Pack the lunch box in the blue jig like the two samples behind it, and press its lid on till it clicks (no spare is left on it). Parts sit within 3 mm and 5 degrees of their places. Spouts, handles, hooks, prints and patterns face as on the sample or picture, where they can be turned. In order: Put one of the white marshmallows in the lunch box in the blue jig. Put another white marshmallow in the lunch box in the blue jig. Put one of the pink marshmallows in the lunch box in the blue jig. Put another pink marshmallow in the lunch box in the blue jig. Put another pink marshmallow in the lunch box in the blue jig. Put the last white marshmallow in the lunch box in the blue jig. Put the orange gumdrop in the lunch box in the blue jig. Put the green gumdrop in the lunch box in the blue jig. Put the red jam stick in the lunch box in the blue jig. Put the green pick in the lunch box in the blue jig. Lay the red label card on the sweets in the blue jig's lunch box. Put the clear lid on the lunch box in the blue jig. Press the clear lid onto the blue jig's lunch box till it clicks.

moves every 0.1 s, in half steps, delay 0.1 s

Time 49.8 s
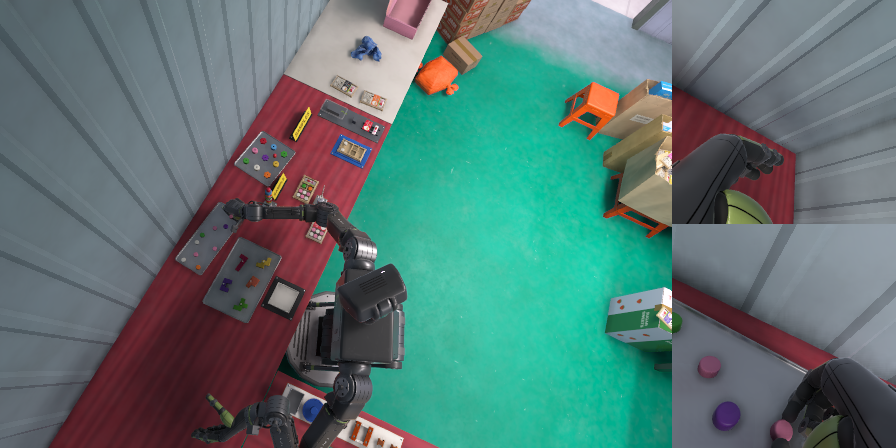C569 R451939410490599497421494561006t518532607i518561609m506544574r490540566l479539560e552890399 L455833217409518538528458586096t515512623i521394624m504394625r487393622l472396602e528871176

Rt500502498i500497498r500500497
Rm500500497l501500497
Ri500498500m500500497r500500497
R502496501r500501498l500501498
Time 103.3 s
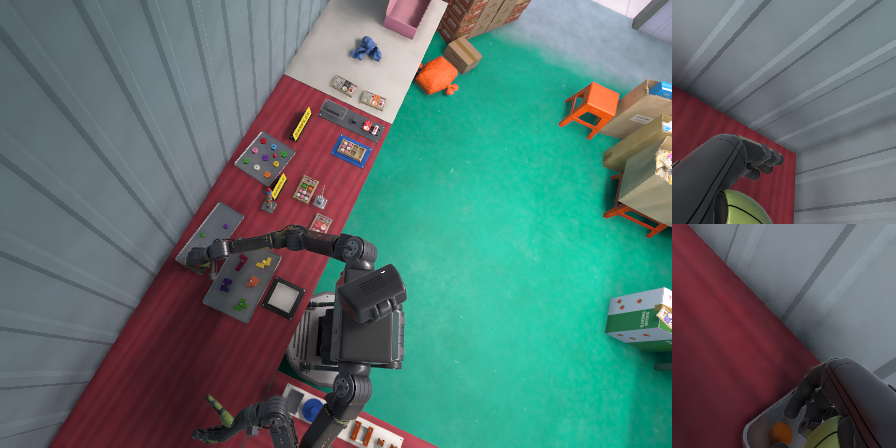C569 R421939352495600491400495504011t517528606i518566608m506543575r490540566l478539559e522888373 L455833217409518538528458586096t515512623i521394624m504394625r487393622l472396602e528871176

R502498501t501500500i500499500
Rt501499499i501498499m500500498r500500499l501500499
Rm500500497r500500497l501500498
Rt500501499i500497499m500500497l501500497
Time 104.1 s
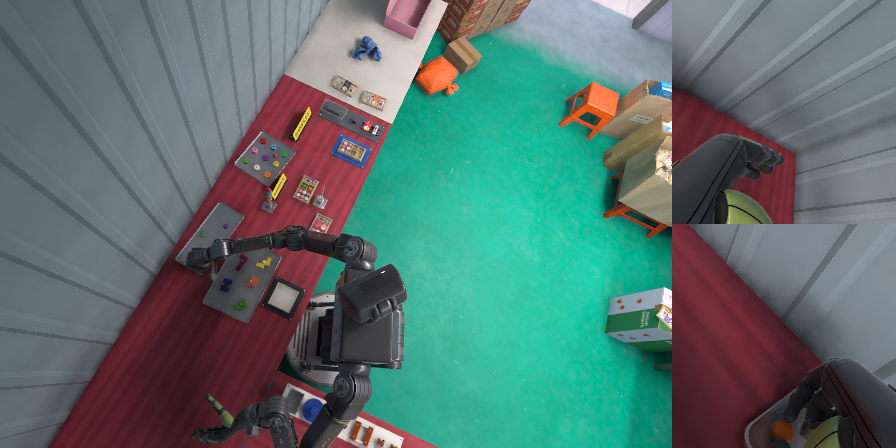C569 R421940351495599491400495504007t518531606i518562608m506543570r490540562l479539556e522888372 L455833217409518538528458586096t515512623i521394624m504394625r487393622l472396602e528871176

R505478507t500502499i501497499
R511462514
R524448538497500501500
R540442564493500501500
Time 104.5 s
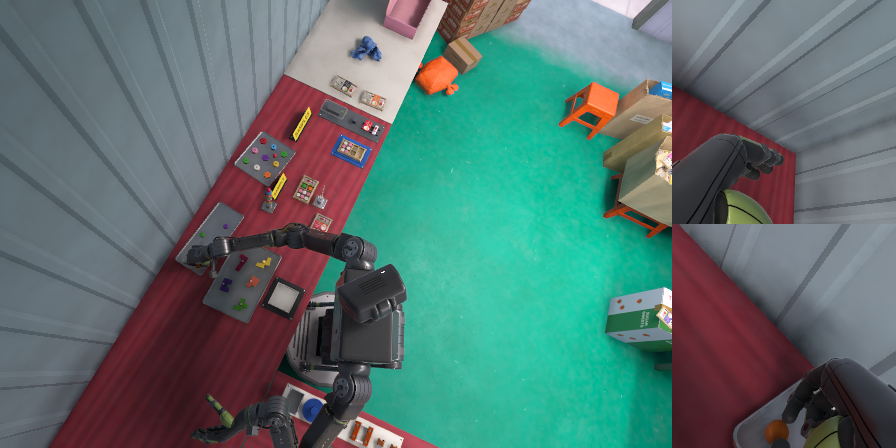C569 R422934353495599491400495505006t518532606i519560607m506544568r490541561l479540555e522888375 L455833217409518538528458586096t515512623i521394624m504394625r487393622l472396602e528871176

R552438585487500500500t500501500i500498500
R559440595482504500500t500501500
R562438603479510501500t500504501i500496501m500499506r500499505l500499504
R562442601479516501500i500496501
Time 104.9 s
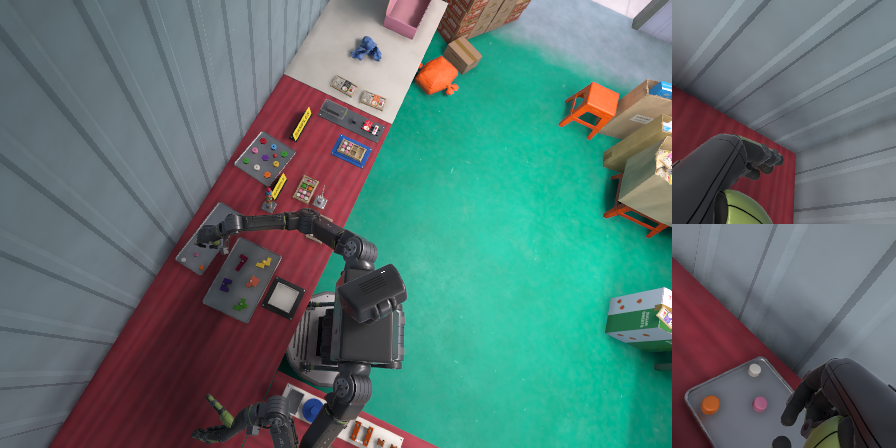C569 R433921372493598482400494508003t518533606i519558607m506544568r490541561l479540555e533886390 L455833217409518539529458586096t515512623i521394624m504394625r487393622l472396602e528871176

R562442601479520503500t499504501i500496501m500500505
R562444601479524503500t500503500i501495500
R543460567486518502500
R518484527t500502500
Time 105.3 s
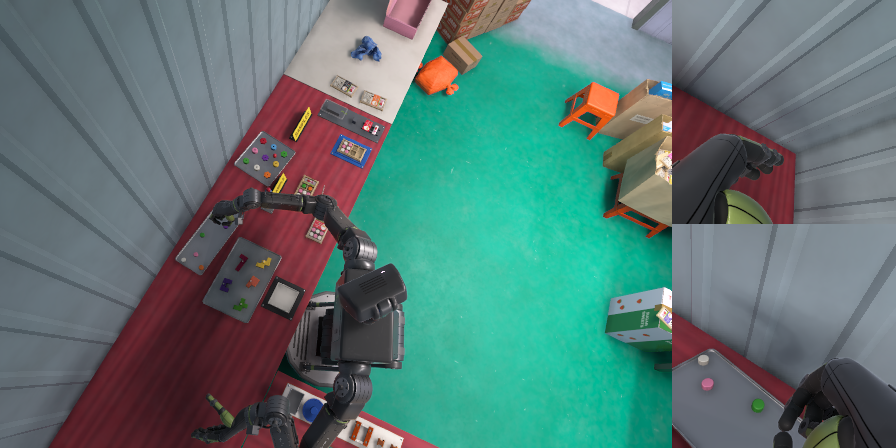C569 R444911391488594470403494522000t517537607i519554608m506543574r490540566l479539559e548882404 L455833217409518538528458586096t515512623i521394624m504394625r487393622l472396602e528871176

Rt500504500
hold
Rt500500499
Rt500502498i500497498m500500499r500501498l500500499
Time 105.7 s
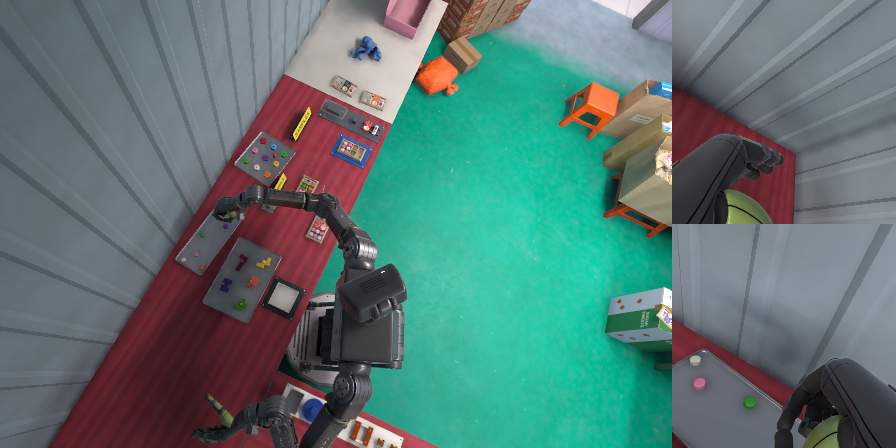C569 R446909394487594468403495525000t517540607i520552608m506544574r490540566l479539559e551882406 L455833217409518538528458586096t515512623i521394624m504394625r487393622l472396602e528871176

R502498496m500500498r500500498l500500498
R493502483503494499500t500499499i499501499l500500499 L503498499
R482508465504486500500t500493501i498509500m500500501r500500501l501500501
R471514449507478499500t500488500i498515500
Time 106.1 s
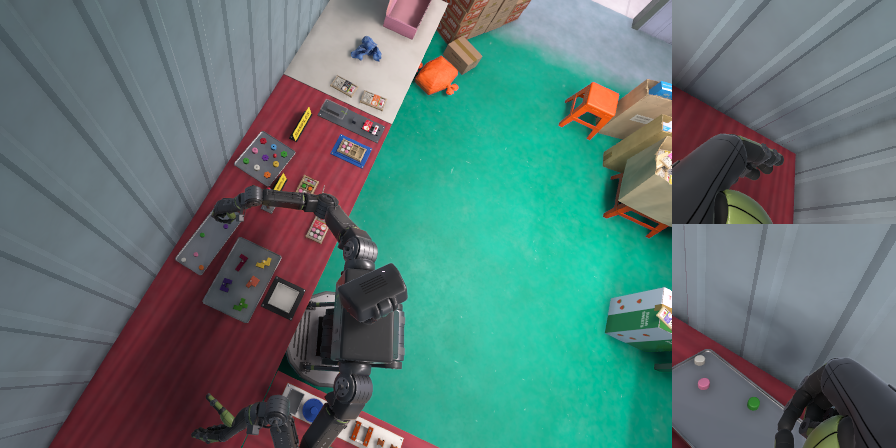C569 R446909392487594468403495524000t517539606i519551608m506544572r490540564l478539558e549882405 L455833217409518538528458586096t515512623i521394624m504394625r487393622l472396602e528871176

R467516440510472498500t500489501
R468516442512470499500
R472516447513470502500t500498500
R475516450513468502500
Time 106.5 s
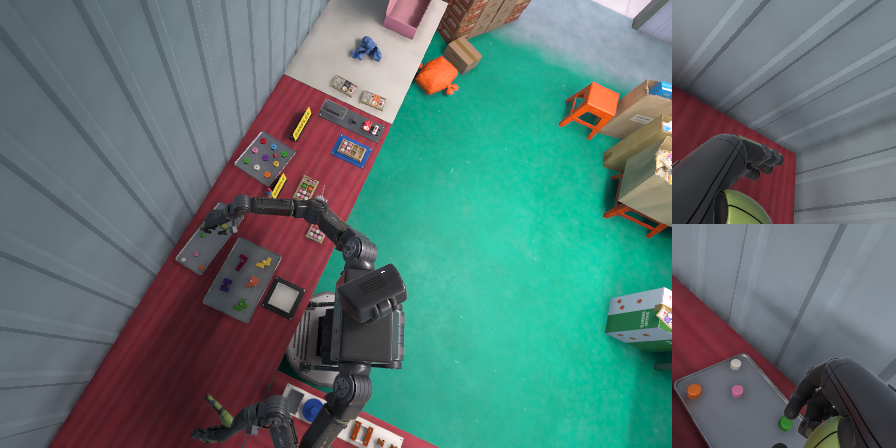C569 R439913381494596473400495504012t517528607i517566608m506544574r490540566l479539559e540882399 L455833217409518538528458586096t515512623i521394624m504394625r487393622l472396602e528871176

R474516452513468502500
R474518452512468503500
R475522450512468503500
R473526449512470503500
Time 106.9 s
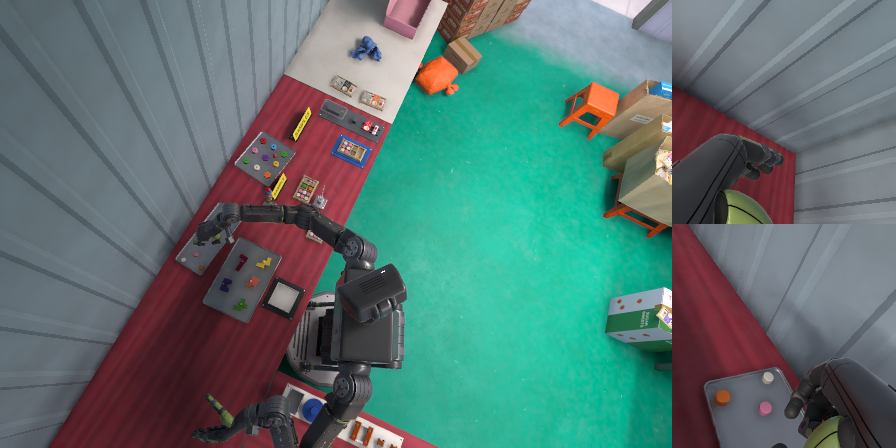C569 R432918369499598482403495476012t517528606i517566608m506544574r490540566l479539559e531882393 L455833217409518538528458586096t515512623i521394624m504394625r487393622l472396602e528871176

R471530449509470504500
R471540449509472504500
R474546452509478504500
R482542463505488504500
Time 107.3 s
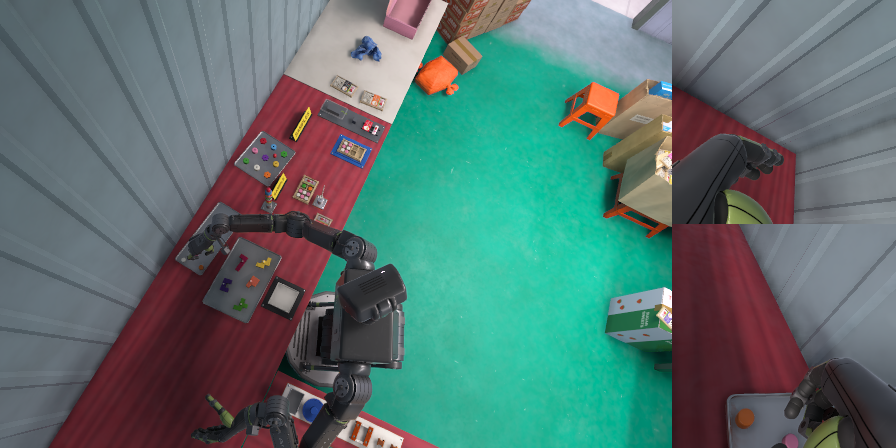C569 R426927358500599489411495455012t517528606i517566608m506544574r490540566l479539559e522881384 L455833217409518538528458586096t515512623i521394624m504394625r487393622l472396602e528871176

R487532476
R496516489500500500500
hold
hold
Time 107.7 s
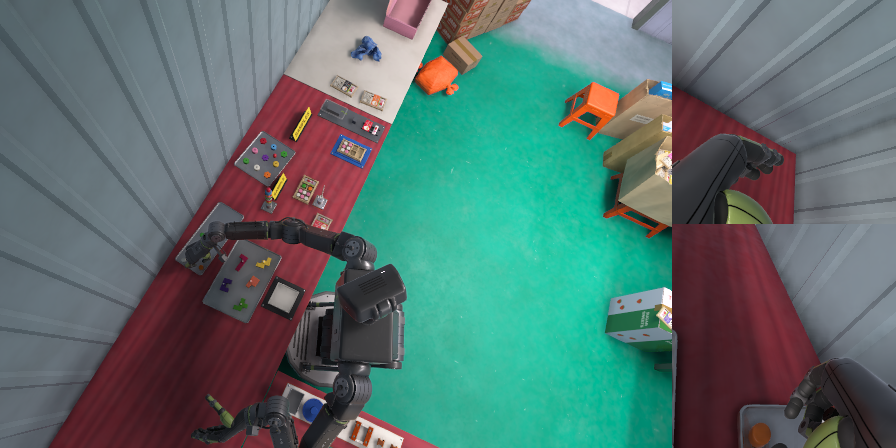C569 R423933354500600490412495452012t517528606i517566608m506544574r490540566l479539559e518881377 L455833217409518538528458586096t515512623i521394624m504394625r487393622l472396602e528871176

R502508496
R503518490
R504524487
R503524488
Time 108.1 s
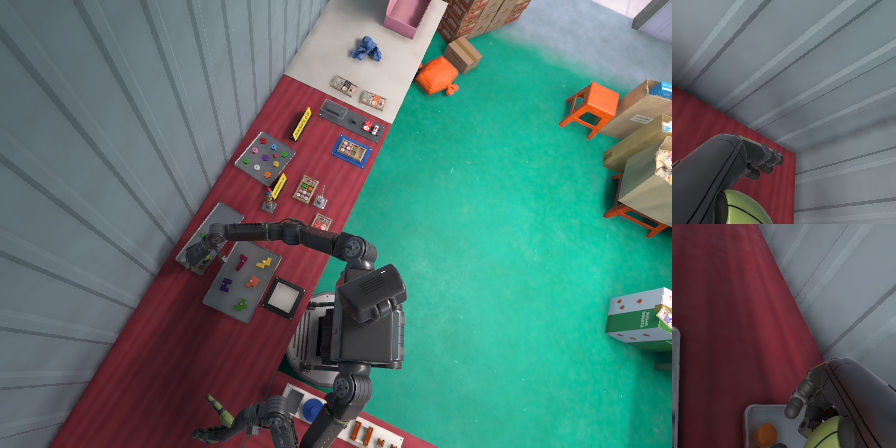C569 R423935352500600490412495452012t517528606i517566608m506544574r490540566l479539559e518882376 L455833217409518538528458586096t515512623i521394624m504394625r487393622l472396602e528871176

R503522495
R503516499t500505500i500495500
hold
R502500501
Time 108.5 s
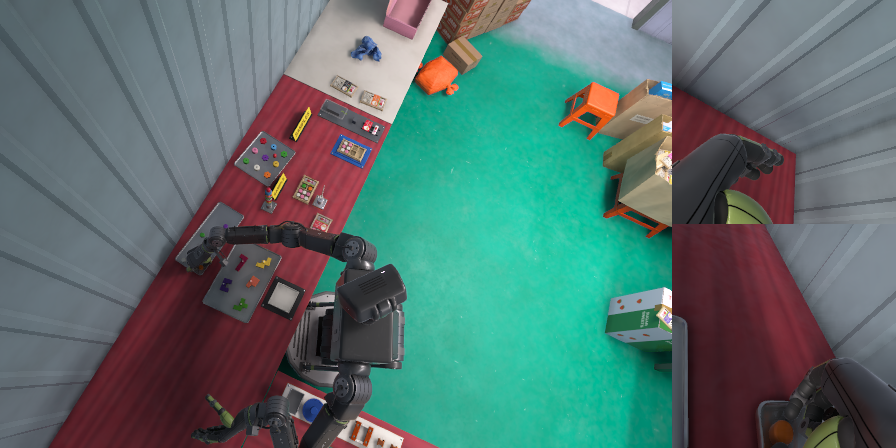C569 R424940351500600490412495452010t517529606i518564608m506544574r490540566l479539559e518883374 L455833217409518538528458586096t515512623i521394624m504394625r487393622l472396602e528871176

Rt500501500i500499500
Rt500500499i500498499m500500499r500500499l500500499
Rm500500497r500500497l500500498
Rt501501499i501497499l500500497
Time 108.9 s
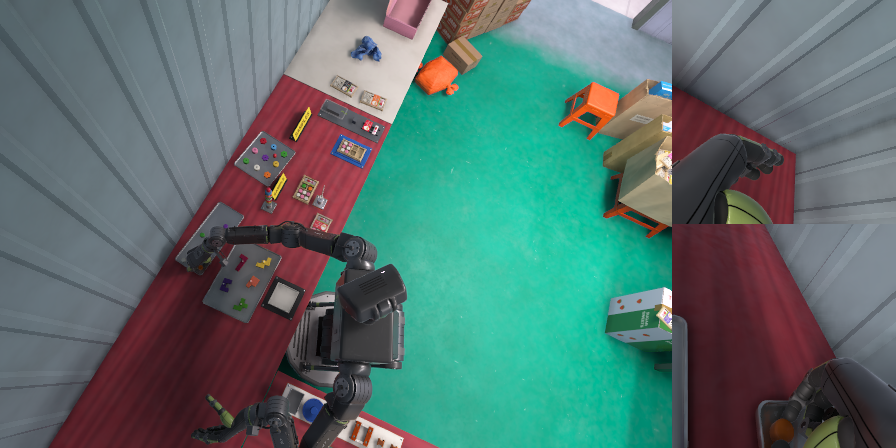C569 R423940351500600490412495452008t517530606i518563608m506544573r490540565l479539559e518883374 L455833217409518538528458586096t515512623i521394624m504394625r487393622l472396602e528871176

Rm500500497r500500497
Rm500500497l500501498
Rt500502499i500497499r500501498
R504494500
R507478503
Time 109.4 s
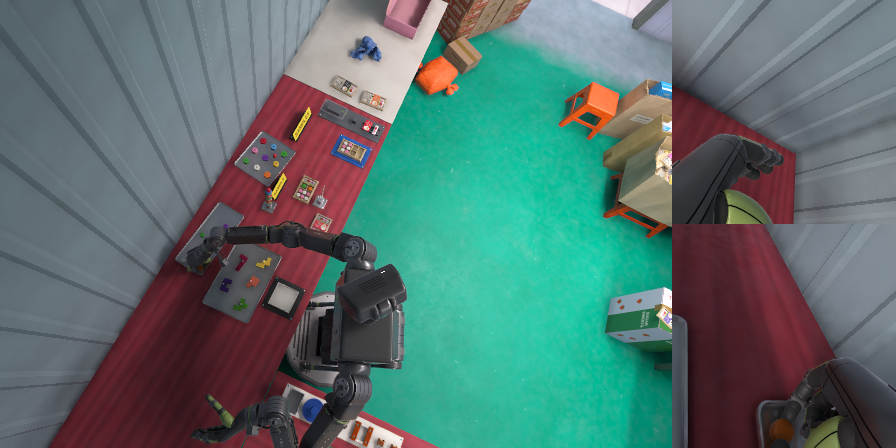C569 R424940351500600490412495452007t518531606i518562608m506544569r490541561l479540555e518883374 L455833217409518538528458586096t515512623i521394624m504394625r487393622l472396602e528871176

R514458511
R535440533498500499500
R557432552496500498500
R574426567493504497500
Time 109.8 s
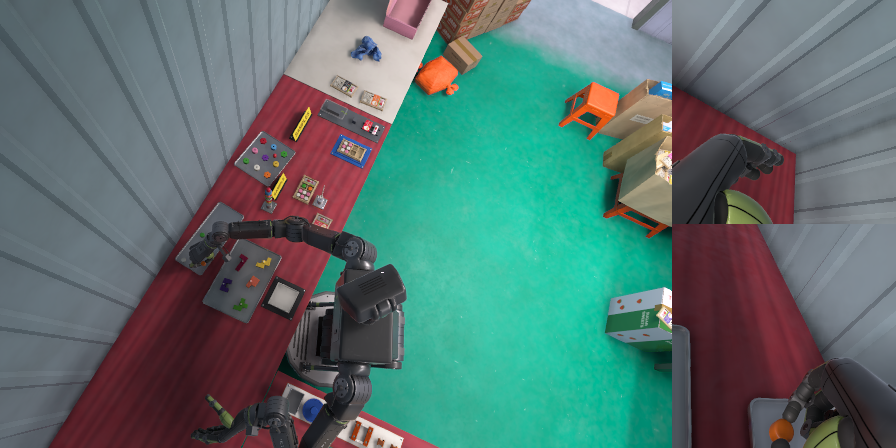C569 R428931355500599490412495452007t518531606i518562608m506544569r491541561l479540555e522884380 L455833217409518538528458586096t515512623i521394624m504394625r487393622l472396602e528871176

R586424575489510495500
R589426578489518495500
R589428578489526495500
R589428578489532495500e592468575
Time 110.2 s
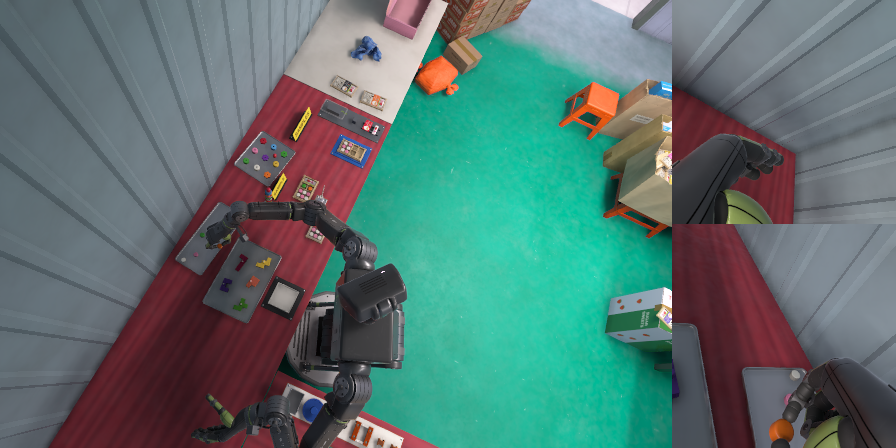C569 R446915371501599483408494462007t518531606i518562608m506544569r491541561l479540555e538883398 L455833217409518538529458586096t515512623i521394624m504394625r487393622l472396602e528871176

R591428579488534497500e599456572
R591430579488538497500
R589432578490542497500
R581436572492540498500
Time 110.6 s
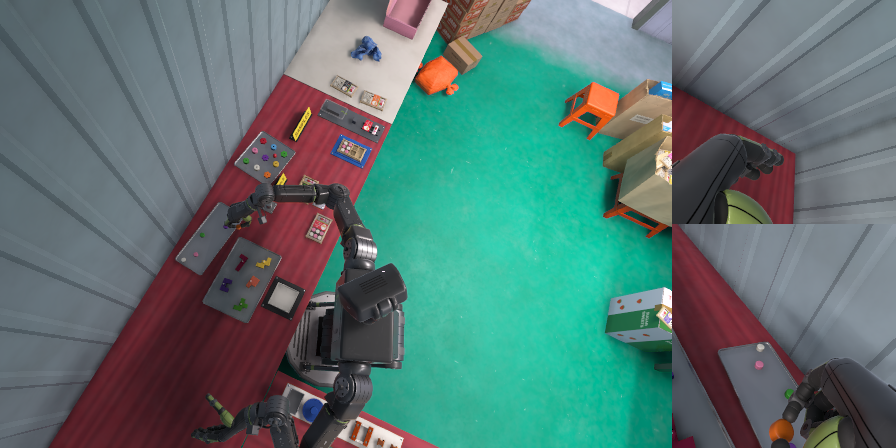C569 R465900388497597476401494489007t518531606i518562608m506544569r491541561l479540555e560874413 L455833217409518539529458586096t515512623i521394624m504394625r487393622l472396602e528871176

R573444561492536498500e587452526
R570448558494536499500e573500500
R574450562496538500500e560546476
R583450573496544500500e558554468
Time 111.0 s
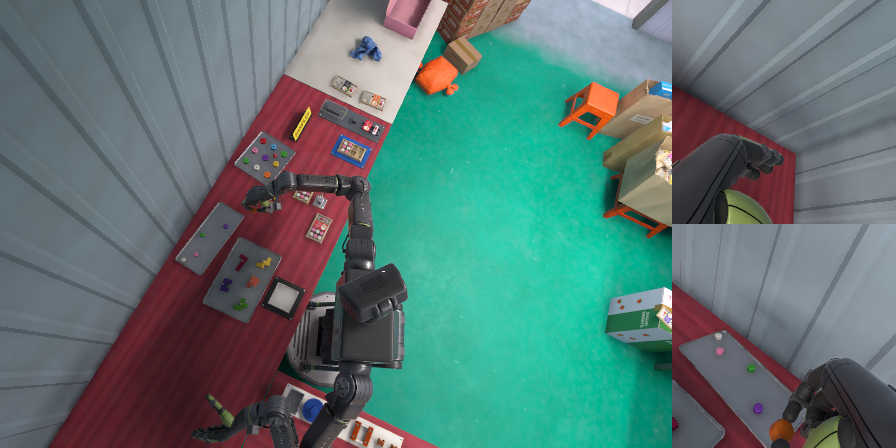C569 R478889399491596474401494513007t518531606i518562608m506544569r491541561l479540555e579866419 L455833217409518538528458586096t515512623i521394624m504394625r487393622l472396602e528871176

R592454582496548500500e556546467
R599460585496552498500
R603476590498554499500
R605496590498554499500
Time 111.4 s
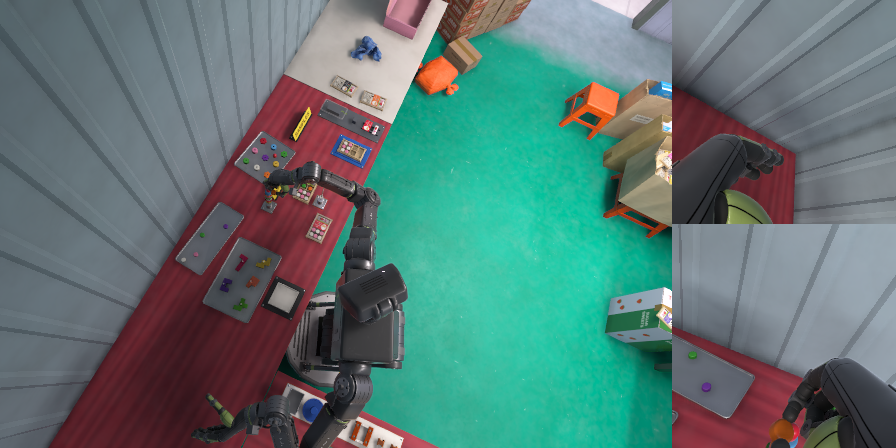C569 R499879418480595477414494551007t518531606i518562608m506544569r491541561l479540555e591877411 L455833217409518539529458586096t515512623i521394624m504394625r487393622l472396602e528871176

R605516590499554497500
R602532589502554496500
R600544588502554496500
R597552584503552495500
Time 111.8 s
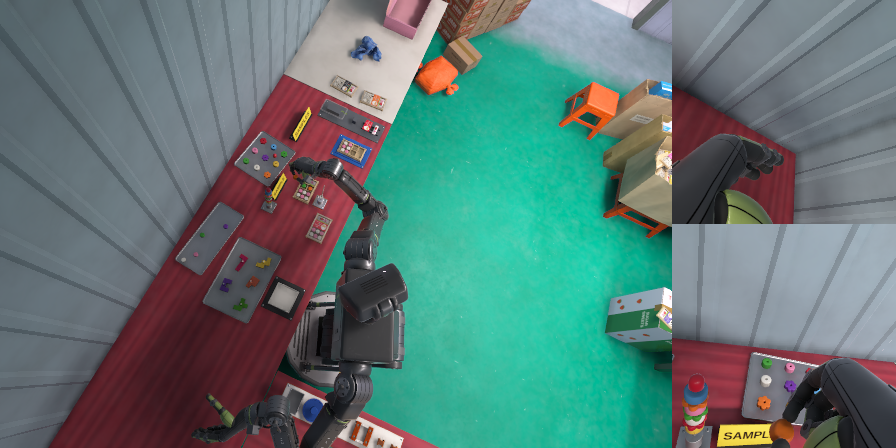C569 R518882435473595485436494577007t518531606i518562608m506544569r491541561l479540555e601885401 L455833217409518538529458586096t515512623i521394624m504394625r487393622l472396602e528871176

R595558583503550495500
R595562583502550492500
R593564580502548492500e524512469
R591568579502546492500
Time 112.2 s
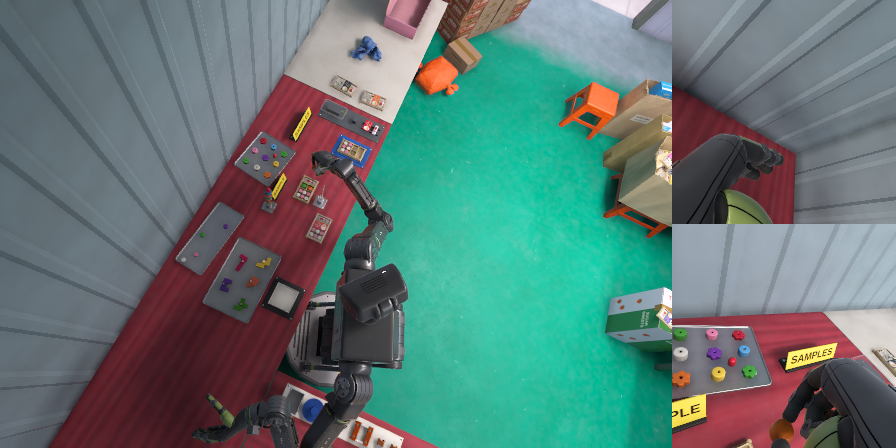C569 R538894454473596496468495595007t518531606i518562608m506544569r491541561l479540555e608891392 L455833217409518538528458586096t515512623i521394624m504394625r487393622l472396602e528871176

R591568579502542492500
R593568580501538489500
R591568579501534489500
R591568579501532489500
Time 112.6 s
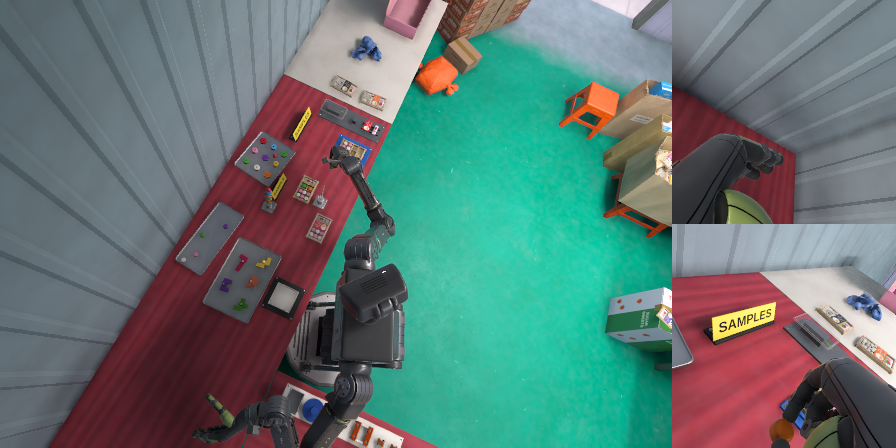C569 R558908471479598504498495600007t518531606i518562608m506544569r491541561l479540555e610892388 L456833217409518538528458586096t515512623i521394624m504394625r487393622l472396602e528871176

R591568579500524487500
R587566577499514488500
R582562570501506489500
R572554559502502492500
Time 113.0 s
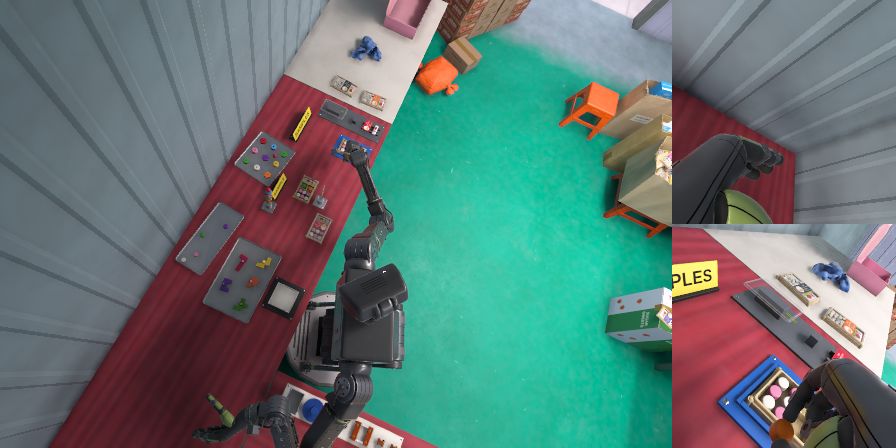C569 R579924490489599506515496599007t518531606i518562608m506544569r491541561l479540555e609890392 L455833217409518538529458586096t515512623i521394624m504394625r487393622l472396602e528871176

R554540544t499501500
R535528528
R518514513501502498500
hold
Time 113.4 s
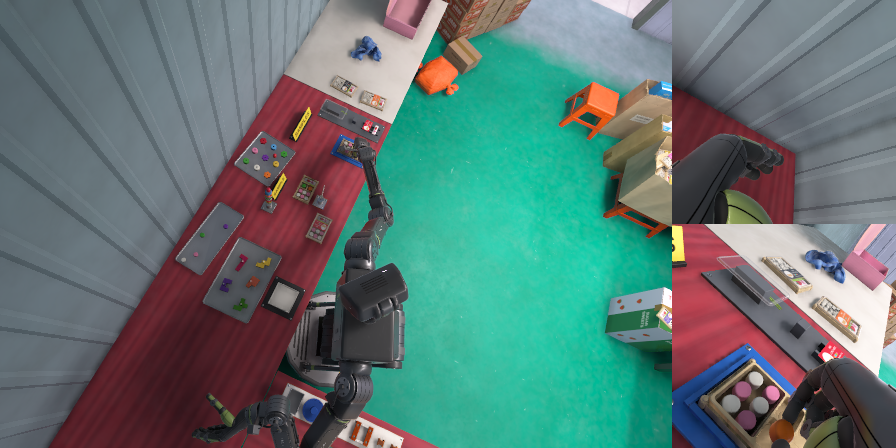C569 R589931498491599506514495599007t517531607i518562608m506544569r491541561l479540555e607887397 L456833217409518538529458586096t515512623i521394624m504394625r487393622l472396602e528871176

hold
hold
hold
hold
R499500497
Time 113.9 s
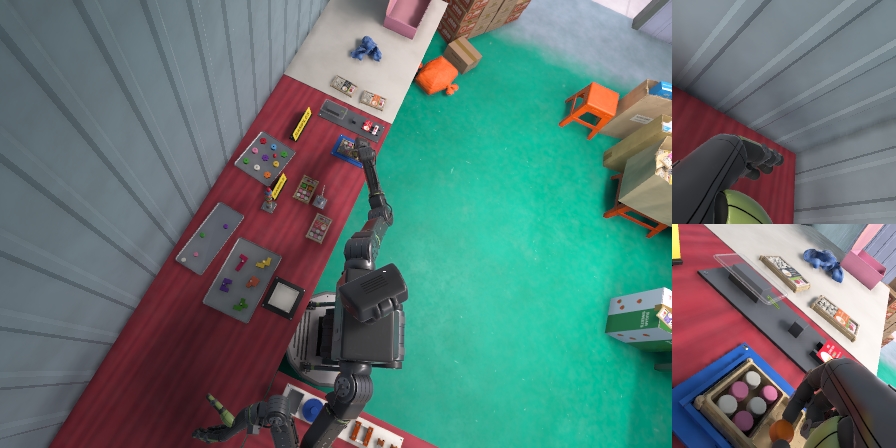C569 R590932499492599507515495599007t517531607i518562608m506544569r491541561l479540555e607886397 L456833217409518538528458586096t515512623i521394624m504394625r487393622l472396602e528871176

R498498495
hold
hold
hold
R498504499500498500500
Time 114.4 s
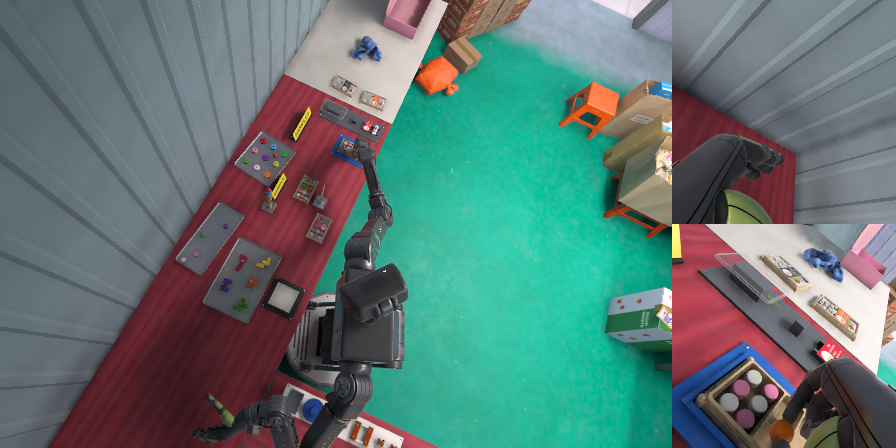C569 R589932499492599507515495599007t517531607i518562608m506544569r491541561l479540555e607887397 L456833217409518538528458586096t515512623i521394624m504394625r487393622l472396602e528871176

R496510498
R496510498
R499506497
Rt500501500i500499500
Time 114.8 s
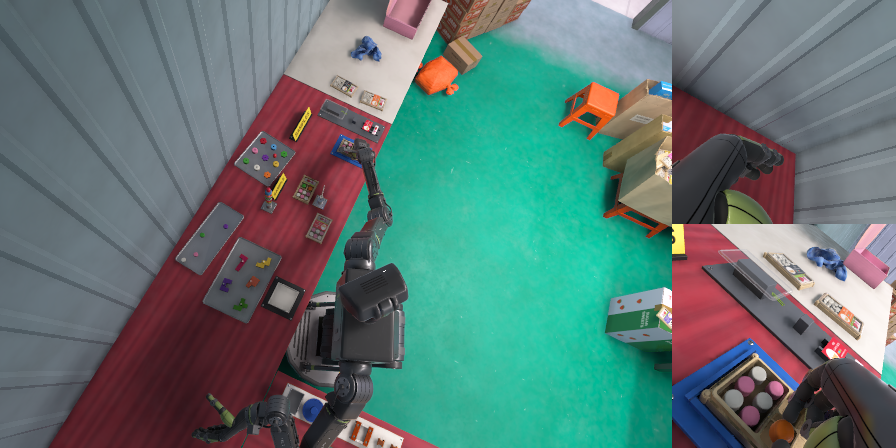C569 R589934499492599506514495599007t517531607i518562608m506544569r491541561l479540555e606887397 L456833217409518538528458586096t515512623i521394624m504394625r487393622l472396602e528871176

Rt500499500i500501500
Rt500497501i500503500
hold
Rt500498500
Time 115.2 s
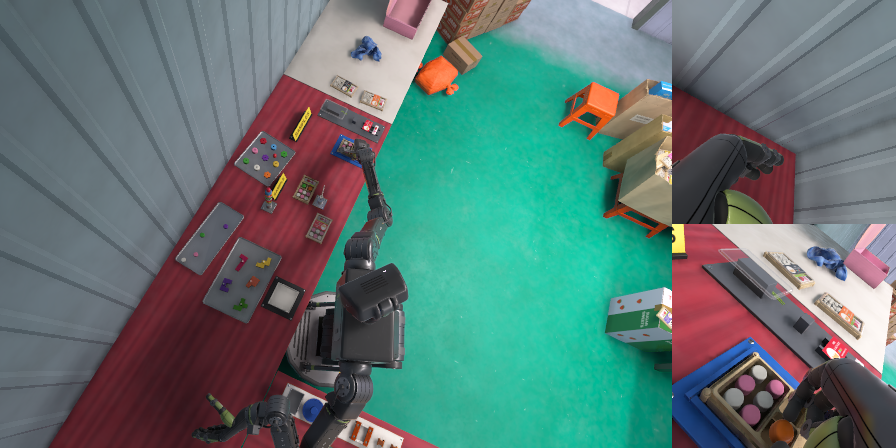C569 R589935498492599506514495599010t517529607i518564608m506544569r491541561l479540555e606887397 L456833217409518538528458586096t515512623i521394624m504394625r487393622l472396602e528871176

Rt500498499i499502500m500500502r500500502l500500501
R498490499t500499499m500500504l500499503
R498486499m500500504
R501488498i500501500m500500503r499500502l500499503
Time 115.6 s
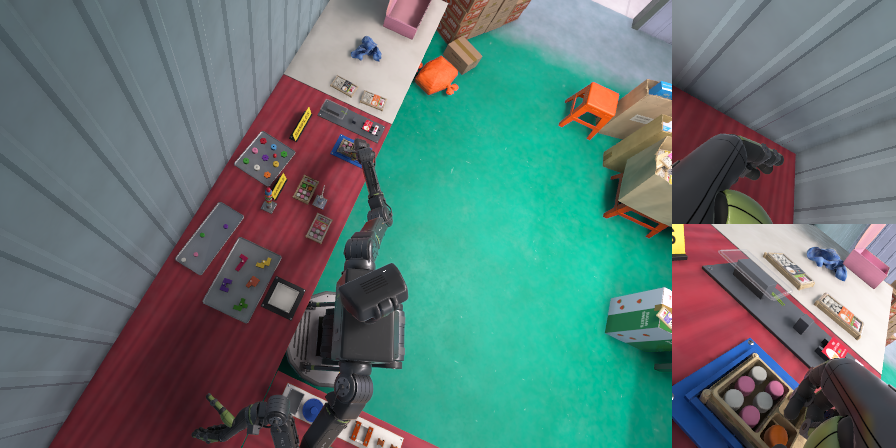C569 R589934499492599506514495599013t517527607i517566608m506543571r491541563l479540557e606887397 L456833217409518538528458586096t515512623i521394624m504394625r487393622l472396602e528871176

R501494498m500500502
Rr500500502
hold
R497496496
R486484491r500499501
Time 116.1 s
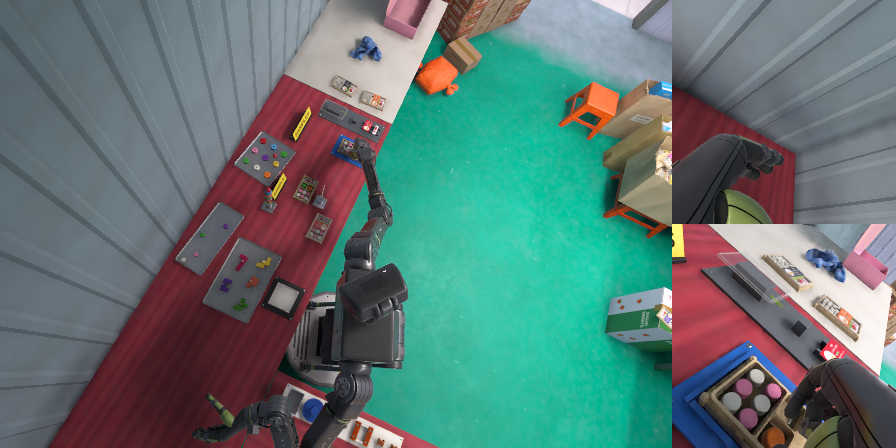C569 R589933499492599506514495599013t517527607i517567608m506543574r490541565l478539559e607887397 L456833217409518538528458586096t515512623i521394624m504394625r487393622l472396602e528871176

R470470483e506500496
R443458475500500504500e503504493
R420452464502498510500
R401448457503494517500
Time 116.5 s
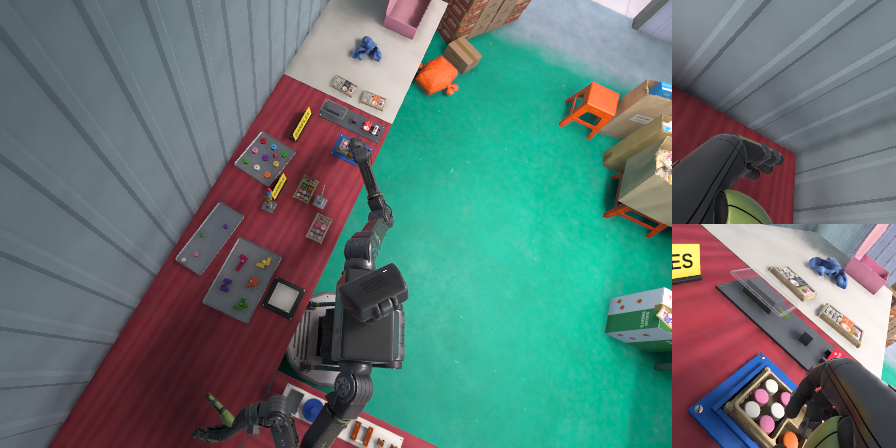C569 R582928496491599507515495599013t517527607i517567608m506543574r490540566l478539559e607887396 L456833217409518538528458586096t515512623i521394624m504394625r487393622l472396602e528871176

R395446452502488523500
R388444451501482525500
R388446451499476524500
R388446451500472522500
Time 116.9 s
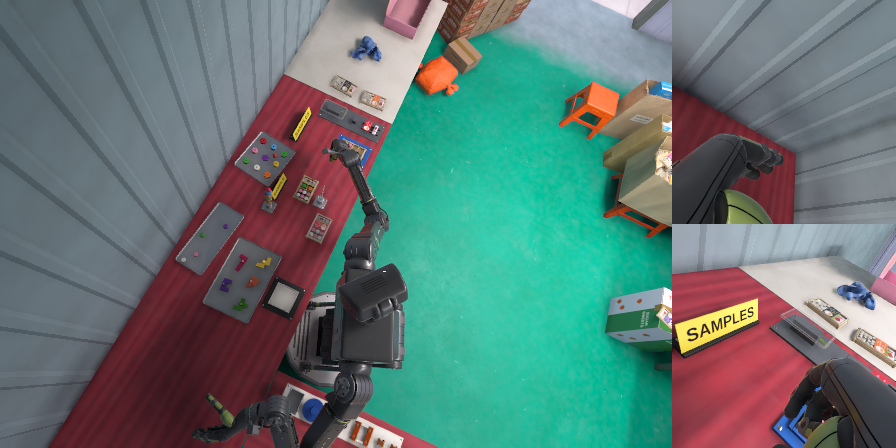C569 R556915485473596507505494600013t517527607i517567608m506543574r490540566l478539559e604892393 L455833217409518538528458586096t515512623i521394624m504394625r487393622l472396602e528871176

R388444451499470521500
R388446451497468521500e477492520
R386446450498464519500
R386450450498462514500
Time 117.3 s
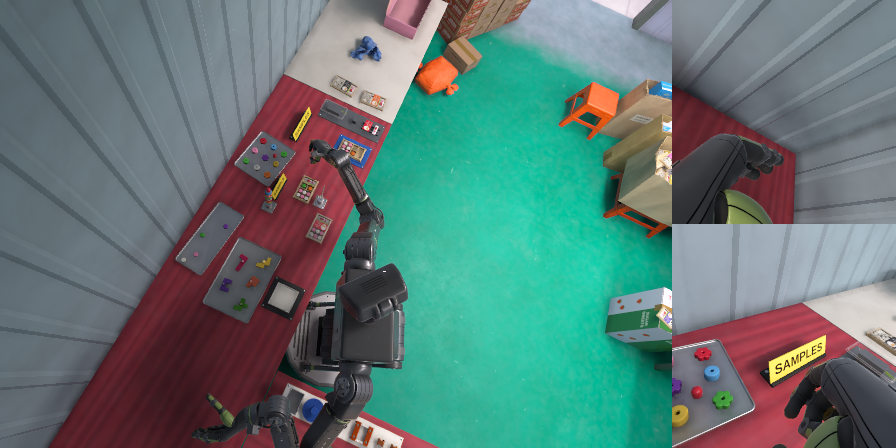C569 R531904474459591498483495598013t517527607i517567608m506543574r490540566l478539559e599893395 L455833217409518538528458586096t515512623i521394624m504394625r487393622l472396602e528871176

R387454448497462512500
R387460444496462509500
R389470440497462507500
R390482434497462505500
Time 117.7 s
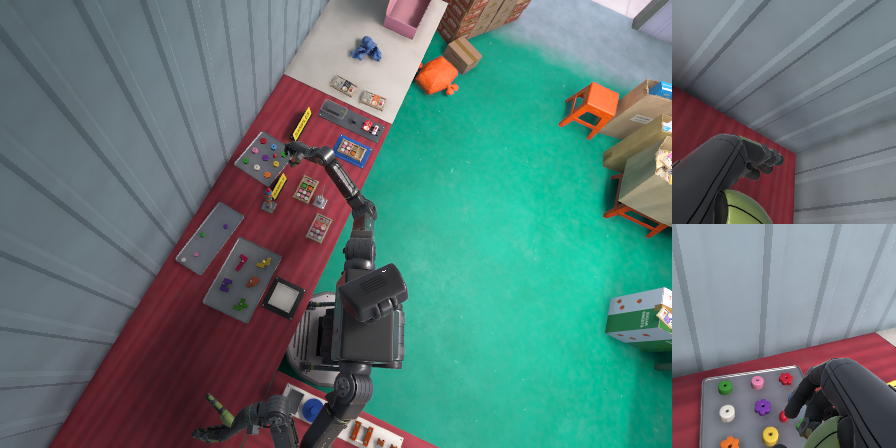C569 R506895462455587483456495590013t517527607i517567608m506543574r490540566l478539559e591889402 L455833217409518538528458586096t515512623i521394624m504394625r487393622l472396602e528871176

R393492427499462502500
R393496422503460499500
R394498420504462497500
R394502420506464496500
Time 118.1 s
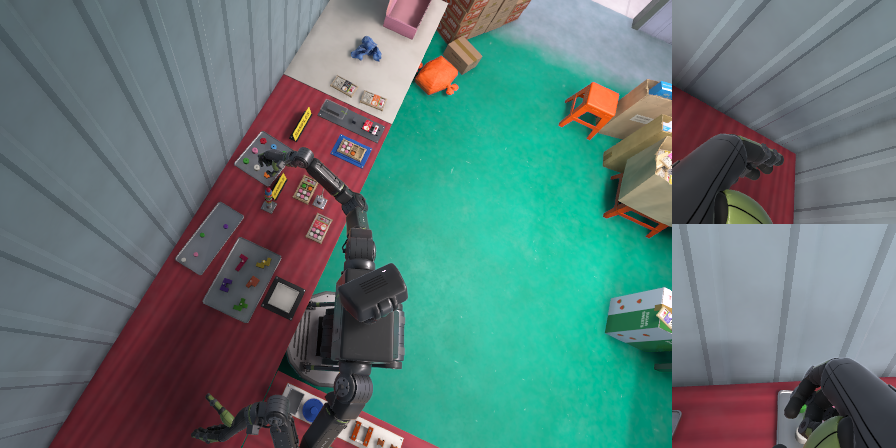C569 R482894445462587470432495573013t517527607i517567608m506543574r490540566l478539559e580885407 L455833217409518538528458586096t515512623i521394624m504394625r487393622l472396602e528871176

R397510419509464495500
R398522416510466494500
R403534416512468493500
R409546416516470494500
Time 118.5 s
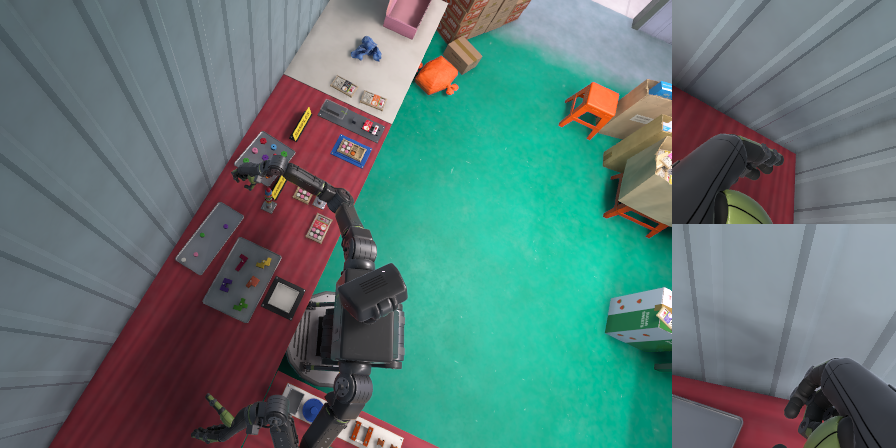C569 R460898428475591467415496553013t517527607i517567608m506543574r490540566l478539559e564880410 L455833217409518538528458586096t515512623i521394624m504394625r487393622l472396602e528871176

R412554416519472493500
R416562415519474493500
R418568416520478494500
R424572419523484493500
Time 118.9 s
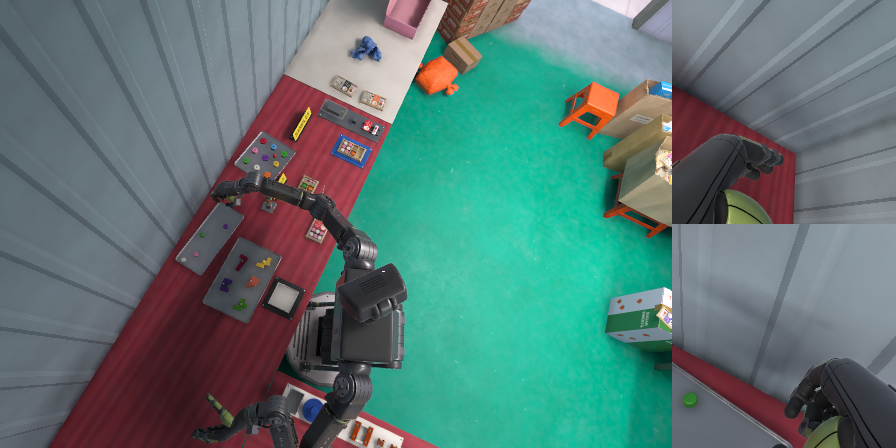C569 R442911410486596475406495533013t517527607i517567608m506543574r490540566l478539559e546882403 L455833217409518538528458586096t515512623i521394624m504394625r487393622l472396602e528871176

R427572421525490494500
R436568429522496495500
R446560436517500497500
R460544454509502500500
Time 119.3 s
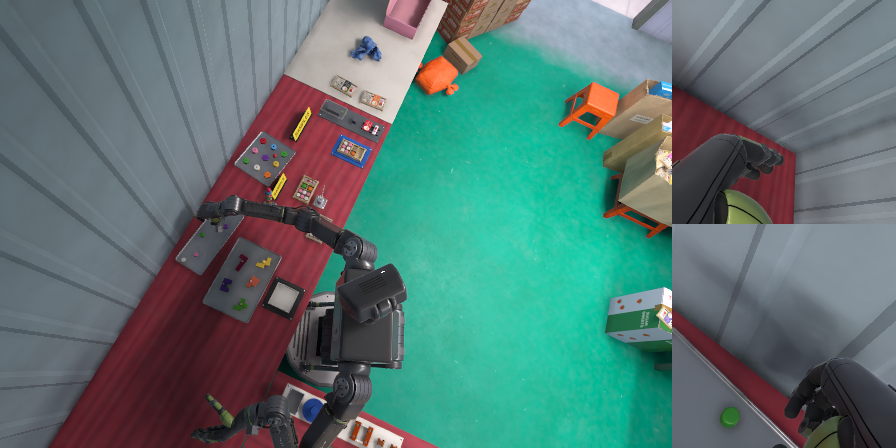C569 R427927395493599490403496526013t517527607i517567608m506543574r490540566l478539559e531885390 L455833217409518538528458586096t515512623i521394624m504394625r487393622l472396602e528871176

R473530469
R489514486
R499502497502500501500
R502498501
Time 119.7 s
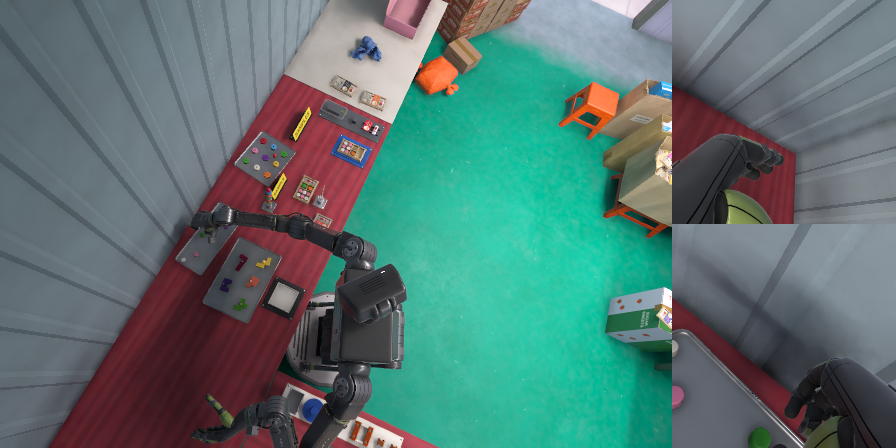C569 R422932390493599493404495526013t517527607i517567608m506543574r490540566l478539559e525885383 L455833217409518538528458586096t515512623i521394624m504394625r487393622l472396602e528871176

hold
R501500498
R500512491
R498526486
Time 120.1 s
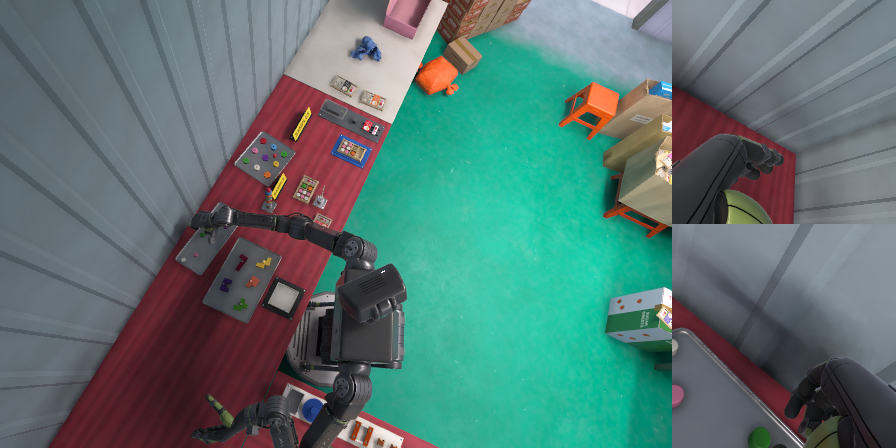C569 R422933390493599493404495526013t517527607i517567608m506543574r490540566l478539559e525885383 L455833217409518538528458586096t515512623i521394624m504394625r487393622l472396602e528871176

R499534488
R501528494t501505500i501495500
R501516498
R502504501i500495500
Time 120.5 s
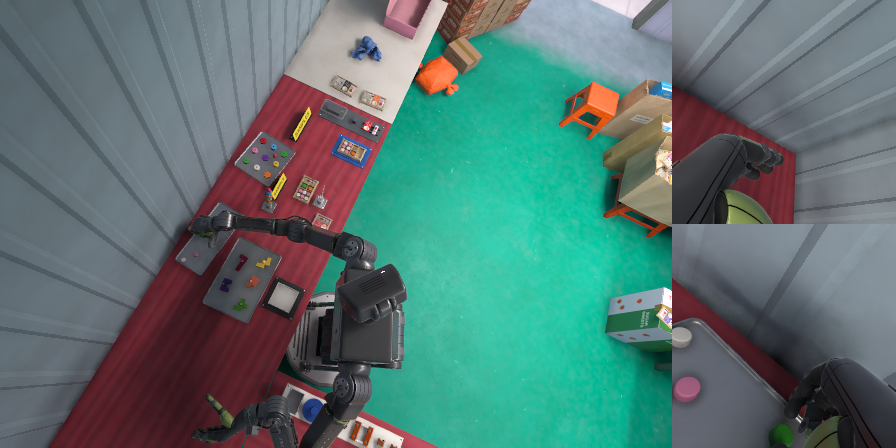C569 R421940387493599493404495526010t517529607i518565608m506543574r490540566l478539559e524886380 L455833217409518538528458586096t515512623i521394624m504394625r487393622l472396602e528871176

Rt499500500i500499500
Rt500499499i500498499m500500499r500500499l501500499
Rm500500497r500500497l501500498
Rt501502499i501496499l501500497
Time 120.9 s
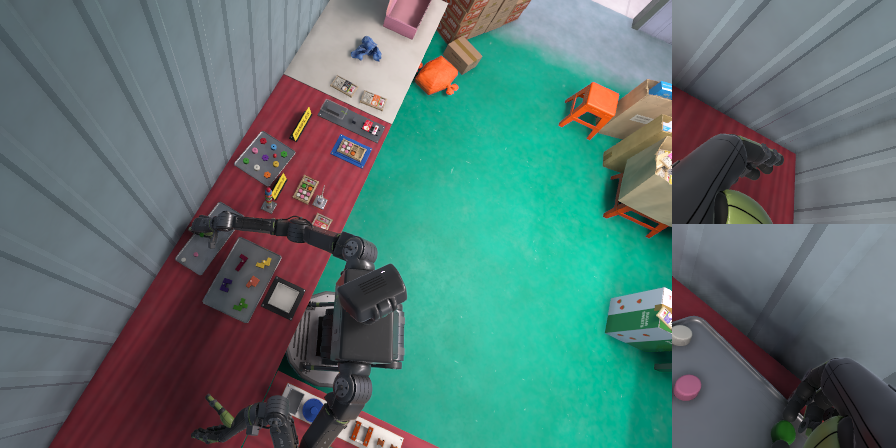C569 R421940387492599493404495526008t517530607i518563608m506543574r490540566l479539559e524886380 L455833217409518538528458586096t515512623i521394624m504394625r487393622l472396602e528871176

Ri500497499m500500497r500500497
Rm500500497r500501498l500501498
Rt500502499r500501498
R502494501l500501499
